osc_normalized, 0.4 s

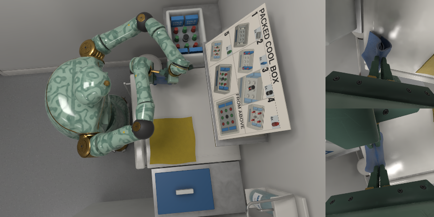R 445 110 110, 28 6 -96, -3 -100 -7, 4. L 515 108 109, -26 8 -96, -3 -100 -7, 8. Base. Camera 470 -306 1277, 1 21 -98, 100 -5 0

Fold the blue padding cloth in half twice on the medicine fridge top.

[-0.010, -0.202, -0.122, 0.052, -0.005, 0.003, 1.00, -0.006, -0.204, -0.118, 0.056, 0.005, -0.002, 0.92, 0.000, 0.000, 0.000]
